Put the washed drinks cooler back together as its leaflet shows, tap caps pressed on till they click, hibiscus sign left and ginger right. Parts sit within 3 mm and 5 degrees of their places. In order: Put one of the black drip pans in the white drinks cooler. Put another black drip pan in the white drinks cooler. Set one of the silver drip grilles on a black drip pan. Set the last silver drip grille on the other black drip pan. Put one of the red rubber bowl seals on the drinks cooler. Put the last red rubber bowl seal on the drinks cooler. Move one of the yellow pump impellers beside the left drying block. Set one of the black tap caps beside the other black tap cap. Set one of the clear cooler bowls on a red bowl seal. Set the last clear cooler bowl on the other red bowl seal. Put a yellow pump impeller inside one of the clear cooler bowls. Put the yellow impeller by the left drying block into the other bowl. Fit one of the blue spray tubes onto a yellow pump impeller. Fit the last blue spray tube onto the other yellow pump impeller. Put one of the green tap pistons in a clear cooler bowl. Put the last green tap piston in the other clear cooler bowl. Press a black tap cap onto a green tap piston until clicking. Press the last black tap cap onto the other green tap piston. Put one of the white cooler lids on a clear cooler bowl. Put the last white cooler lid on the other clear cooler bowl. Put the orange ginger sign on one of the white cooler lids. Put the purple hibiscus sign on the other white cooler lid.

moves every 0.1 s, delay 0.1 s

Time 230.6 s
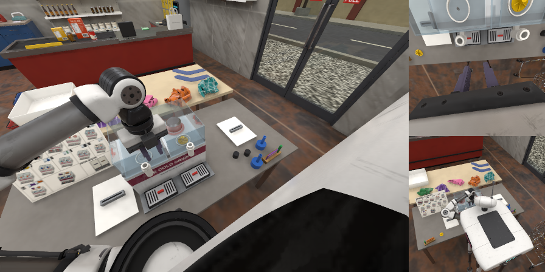C548 R460592313500600500577500564030e403552246

B474501500
B489500500
hold
hold
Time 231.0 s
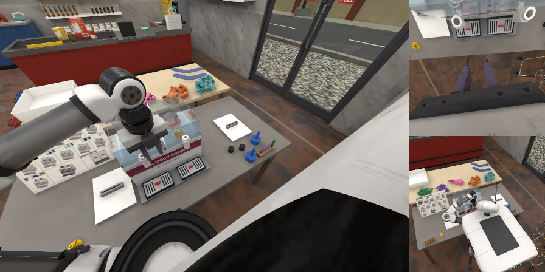C548 R460592313500600500577500564030e405552243

hold
hold
hold
hold
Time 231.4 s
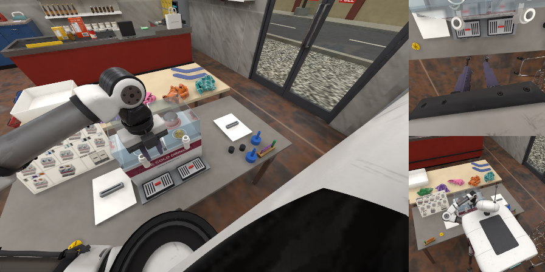C548 R460592313500600500577500564030e405552243

R492507495
R482515489500499500500e501504473
R470525483500497500500e503505456
R462531479500496500500e504515451
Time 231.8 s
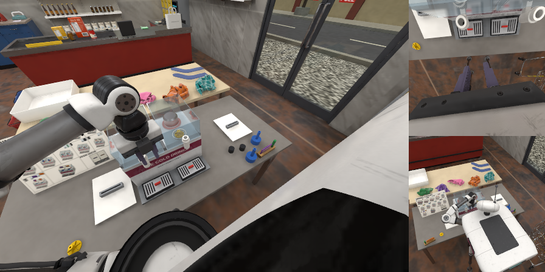C548 R455596310500600500576500564030e405553238

R457535475500495500500
R454538474500494500500
R453539473500493500500
R453539473500493500500
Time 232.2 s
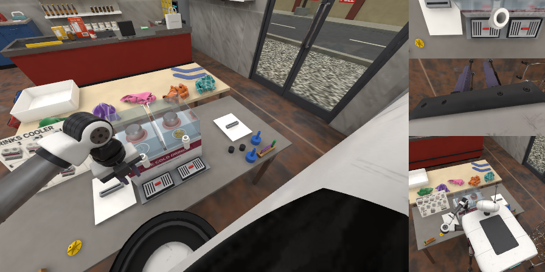C548 R437612299501600500571499570030e407563217

R453538473500493501500
R453539473500493501500
R452539473500492501500
R452539473500492501500
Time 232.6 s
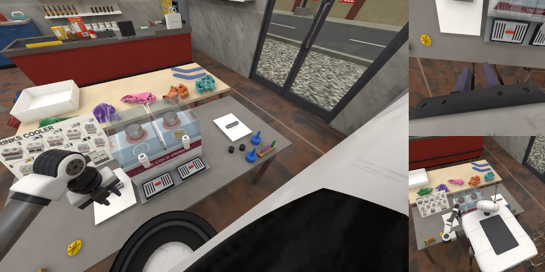C548 R417628288501600501564499577030e415575199

R452538473499492501500
R452538473499492500500
R451539473500493500500
R451539473500493501500
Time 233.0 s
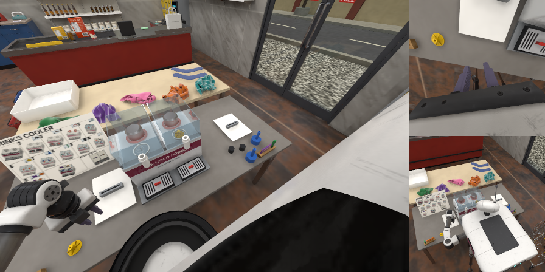C548 R398645276501600500554499584030e421583190

R452538473500493501500
R452538474500494501500e504518499
R454537475500495501500e501518503
R457534477500495501500e499515505
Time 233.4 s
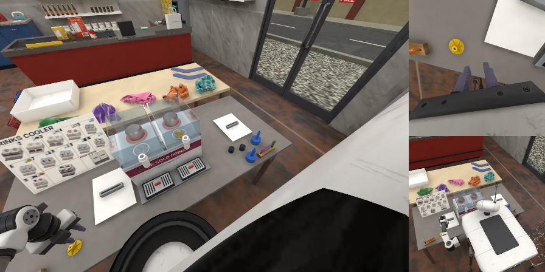C548 R378661265501600500547499588030e424590188

R465527482e498512506
R475519487500498501500
R486509494
R495503498
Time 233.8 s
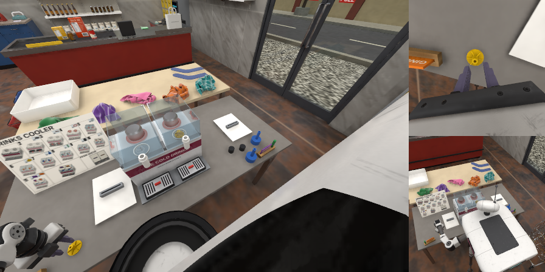C548 R366672258501600500543499590030e424595190

hold
hold
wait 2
R499500501
hold
